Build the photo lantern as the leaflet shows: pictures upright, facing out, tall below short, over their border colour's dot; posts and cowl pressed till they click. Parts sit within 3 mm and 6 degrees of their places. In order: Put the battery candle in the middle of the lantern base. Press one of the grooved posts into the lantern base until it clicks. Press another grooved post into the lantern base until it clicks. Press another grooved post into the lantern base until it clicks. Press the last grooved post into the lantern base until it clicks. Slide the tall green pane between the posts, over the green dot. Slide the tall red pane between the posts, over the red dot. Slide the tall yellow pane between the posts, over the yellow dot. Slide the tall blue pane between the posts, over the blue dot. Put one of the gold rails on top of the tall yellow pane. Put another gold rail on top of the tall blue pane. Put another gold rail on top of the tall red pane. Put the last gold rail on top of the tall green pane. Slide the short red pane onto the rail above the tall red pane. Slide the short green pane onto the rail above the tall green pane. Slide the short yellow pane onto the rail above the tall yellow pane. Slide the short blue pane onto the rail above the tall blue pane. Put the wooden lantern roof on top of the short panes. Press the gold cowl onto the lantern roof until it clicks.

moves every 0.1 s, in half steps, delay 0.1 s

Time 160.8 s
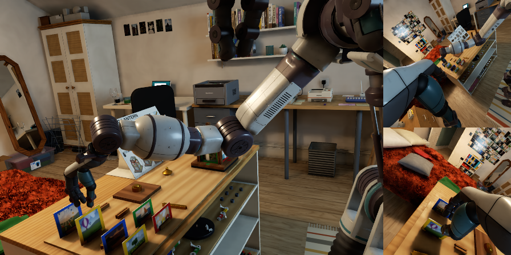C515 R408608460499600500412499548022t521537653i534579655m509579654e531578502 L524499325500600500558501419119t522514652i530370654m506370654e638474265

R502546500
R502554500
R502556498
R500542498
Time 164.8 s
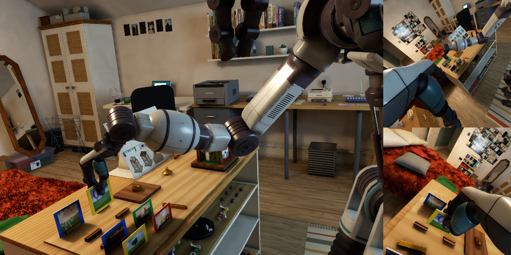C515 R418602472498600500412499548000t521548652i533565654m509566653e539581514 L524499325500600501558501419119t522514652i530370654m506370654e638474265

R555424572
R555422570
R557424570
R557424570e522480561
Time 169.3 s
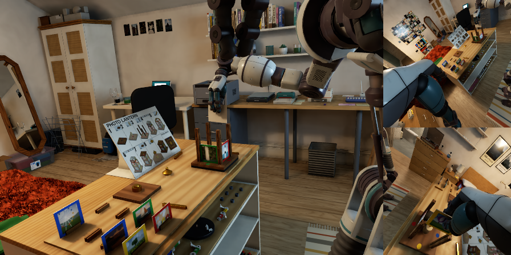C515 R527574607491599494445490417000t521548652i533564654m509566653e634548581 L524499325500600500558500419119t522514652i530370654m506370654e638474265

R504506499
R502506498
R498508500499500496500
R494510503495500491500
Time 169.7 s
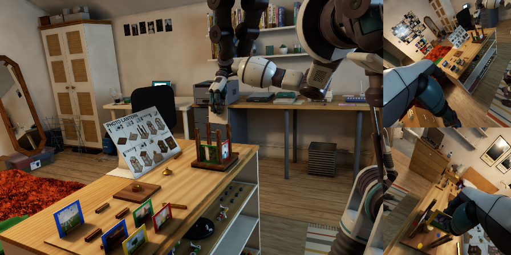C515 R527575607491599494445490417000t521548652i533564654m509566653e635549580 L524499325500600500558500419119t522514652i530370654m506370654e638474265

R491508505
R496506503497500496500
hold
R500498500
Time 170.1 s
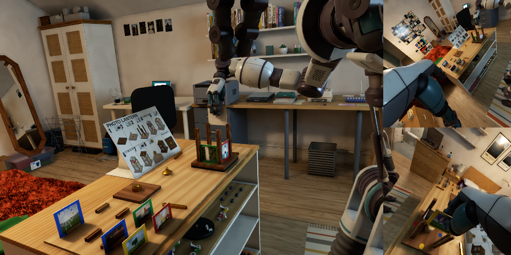C515 R526577608495600491445490417000t521548652i533564654m509566653e632547582 L524499325500600500558500419119t522514652i530370654m506370654e638474265

hold
R500500500
R500508500
R500518500
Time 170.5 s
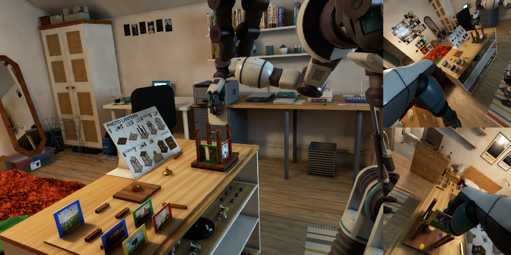C515 R526577607496600491445490417000t521548652i533564654m509566653e632547582 L524499325500600500558500419119t522514652i530370654m506370654e638474265

R500538500502500502500
R500556498
R500576498e504522486
R500586500e502522486
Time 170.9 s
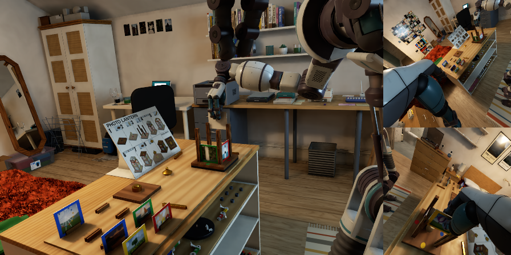C515 R526584607495600492445490417000t521548652i533564654m509566653e633550580 L524499325500600500558500419119t522514652i530370654m506370654e638474265

R500592500
R500590500
R500584500
R500578498
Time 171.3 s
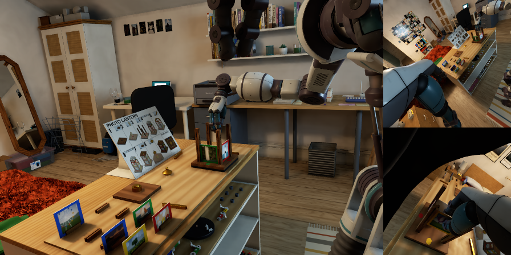C515 R526602607495599491445490417000t521548652i533564654m509566653e632555577 L524499325500600500558500419119t522514652i530370654m506370654e638474265

R500560498
R500542500
R500524500
R500512500
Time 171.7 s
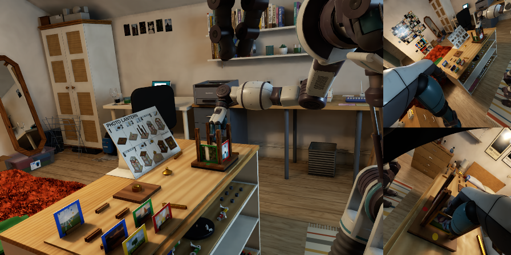C515 R526615607495599491445490417000t521548652i533564654m509566653e631559574 L524499325500600500558500419119t522514652i530370654m506370654e638474265

R500504500
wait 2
Rt502515495i498492497m499494497
Rt501505498i499497499m500498499
Rt500499500i500501500m500501500
hold
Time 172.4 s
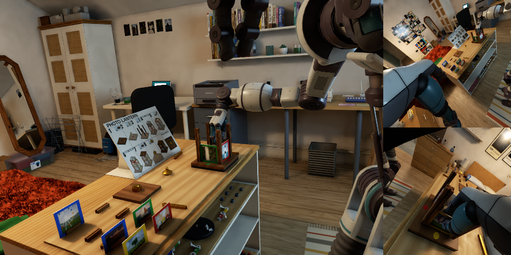C515 R526617607495600492445490417000t521547653i533565655m508567653e630560574 L524499325500600500558500419119t522514652i530370654m506370654e638474265

Ri500501500m500501500
Rt500499500i500501500m500501500
Rt500497500i500503500m500503500
Rt500493500i500509500m500507500
Rt501491500i500512500m500509500
Rt501494500i500509500m500507501
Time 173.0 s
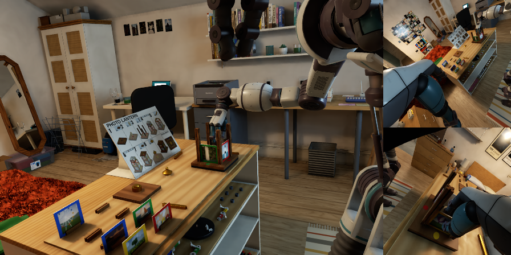C515 R526617607495600492445490417007t521543653i533570655m509571654e630560574 L524499325500600500558500419119t522514652i530370654m506370654e638474265

Rm500504501
hold
R500498500
R500486500
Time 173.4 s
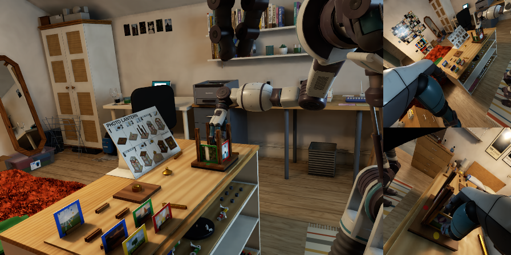C515 R526617607495600492445490417021t522537653i533579655m509578654e630560574 L524499325500600500558500419119t522514652i530370654m506370654e638474265

R500468500
R498440500
R498418500
R500402500
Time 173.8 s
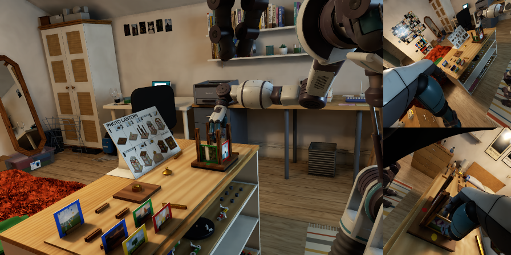C515 R526610607494600492445490417021t522537653i533579655m509578654e631558575 L524499325500600500558500419119t522514652i530370654m506370654e638474265

R502398498
R497398496498502500500e505464521
R489408488498504500500
R470430472498508498500
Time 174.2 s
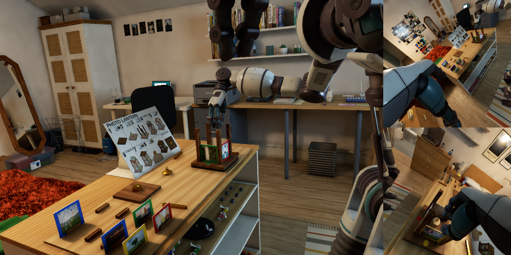C515 R526590607494600492444490417021t522537653i533579655m509578654e633552579 L524499325500600500558500419119t522514652i530370654m506370654e638474265

R452456453498514498500
R432480434500520498500
R419492425500524500500
R415500416500526500500
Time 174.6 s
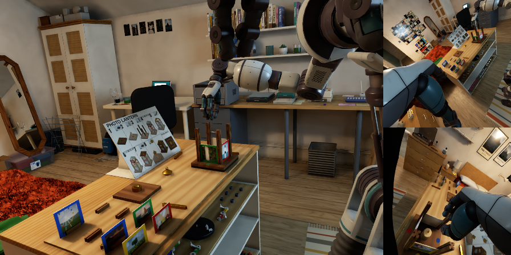C515 R517579599495600493437491423021t522537653i533579655m509578654e631550580 L524499325500600500558500419119t522514652i530370654m506370654e638474265

R413502416500526500500
R415502416500526500500
R414500418500526502500
R415502416500526502500
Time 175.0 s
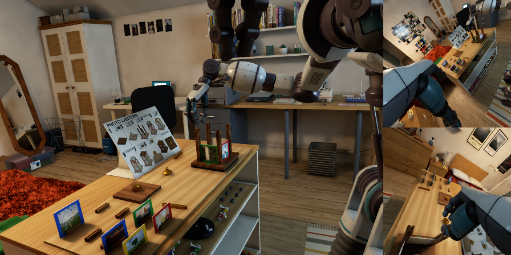C515 R500579582496600494424493435021t522537653i533579655m509579654e625553580 L524499325500600500558500419119t522514652i530370654m506370654e638474265

R413502416500526502500
R413502416500526502500
R413500416500526502500
R415502416500526502500
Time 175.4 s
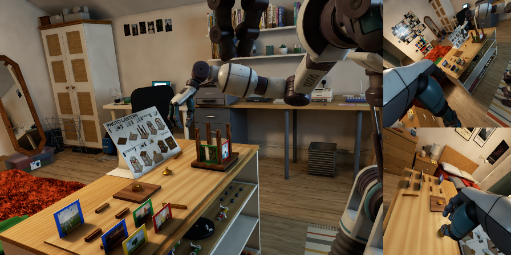C515 R483579565496600495414494450021t522537653i533579655m509579654e614556579 L524499325500600500558500419119t522514652i530370654m506370654e638474265

R413502416500526500500
R412506418500526500500e414544462
R412510418502526500500e412548452
R415520416502526500500
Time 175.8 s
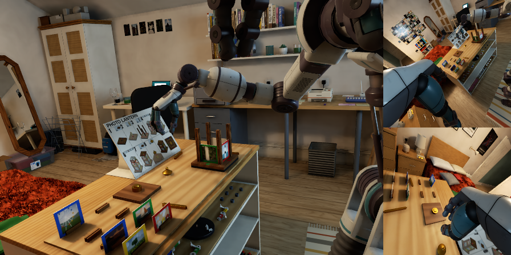C515 R466580549496600495406495467021t522537653i533579655m509579654e598562574 L524499325500600500558500419119t522514652i530370654m506370654e638474265

R415520416502526502500
R415526416502526500500
R415526416502526500500
R412524418502526500500
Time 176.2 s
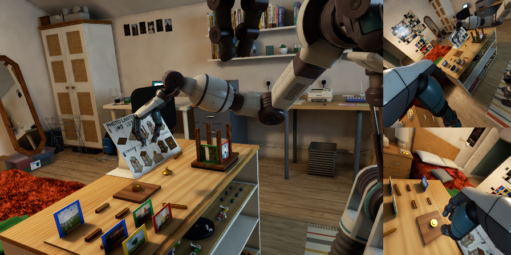C515 R449584532497600496401496484021t522537653i533579655m509579654e580571563 L524499325500600500558500419119t522514652i530370654m506370654e638474265

R415526416502526500500
R415524416502524500500
R415526416502524500500
R414524418502526500500
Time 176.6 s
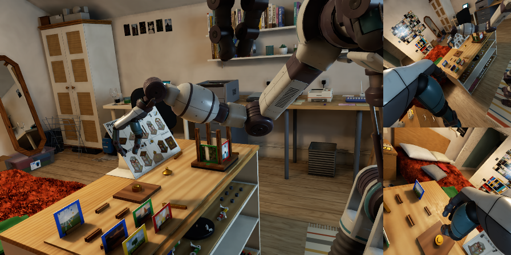C515 R432589516497600497400497502021t522537653i533579655m509579654e561576547 L524499325500600500558500419119t522514652i530370654m506370654e638474265

R415526416502526500500
R415524416502526498500
R415526416502526498500
R415526416504526501500
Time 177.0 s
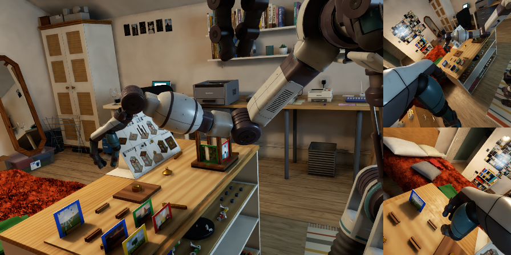C515 R415593499498600497402499520021t522537653i533579655m509579654e544578529 L524499325500600500558500419119t522514652i530370654m506370654e638474265

R415526414504526501500e420472417
R415524416504526501500e419456428
R418526422502524500500e424454423
R432534434502520500500e442466422
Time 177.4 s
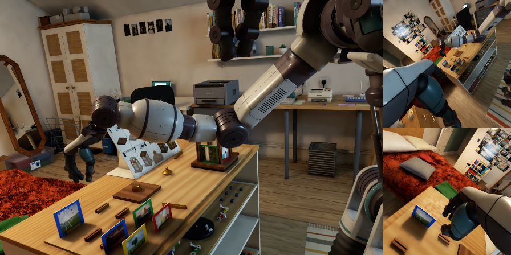C515 R397598483499600498407500537021t522537653i533579655m509579654e528572512 L524499325500600500558500419119t522514652i530370654m506370654e638474265

R450542449502516500500
R472540470
R488530486502504502500
R498518498
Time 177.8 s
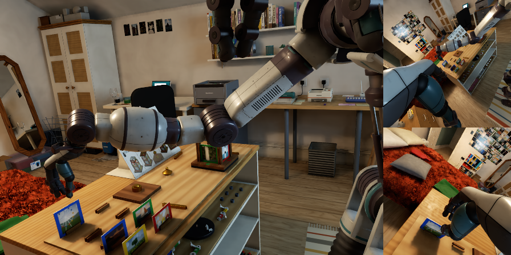C515 R386605472500600499412501548021t522537653i533579655m509579654e518566499 L524499324500600500558500419119t522514652i530370654m506370654e638474265

hold
hold
hold
hold
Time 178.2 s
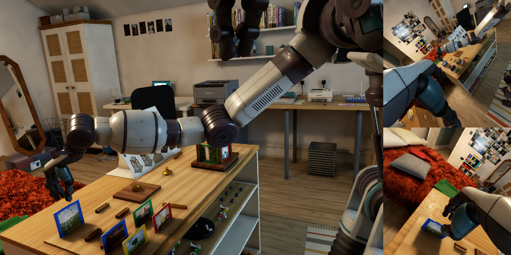C515 R386607472499600499412500548021t522537653i533579655m509579654e518567498 L524499325500600500558500419119t522514652i530370654m506370654e638474265

hold
R500508502
R500520502
R502536502
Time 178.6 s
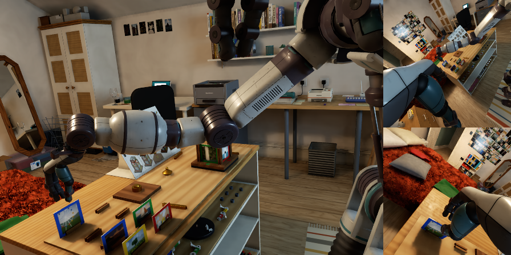C515 R386608472499600499412500548021t522537653i533579655m509579654e519567498 L524499325500600500558501419119t522514652i530370654m506370654e638474265

R500546500
R500554500
R500552500
R500540500
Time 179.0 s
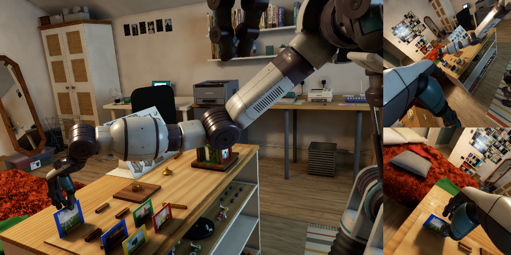C515 R386617472500600499412500548021t522537653i533579655m509579654e520569496 L524499325500600500558500419119t522514652i530370654m506370654e638474265

R500524498500498502500
R500510498
hold
R500500500
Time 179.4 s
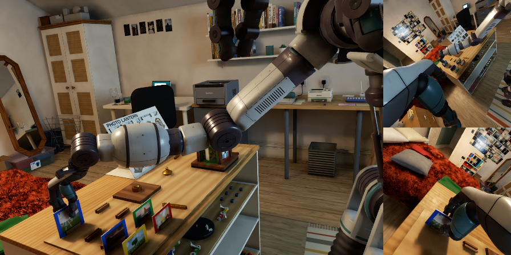C515 R386623472499600499412500547021t522537653i533579655m509579654e521570496 L524499325500600500558500419119t522514652i530370654m506370654e638474265

hold
hold
Rt500502500i500497500m501497500
Rt500504500i500495500m501495500
Ri500495500m500495500
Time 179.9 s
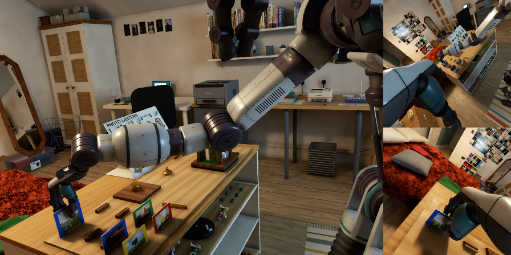C515 R386623472499600499412499547019t522538653i533577655m509577655e521570496 L524499325500600500558500419119t522514652i530370654m506370654e638474265

Rt500503501i500495500m500495500
Rt500503501i500495500m500495500
Rt500504500i500495500m500495500
Rt500506500i500495500m500495500
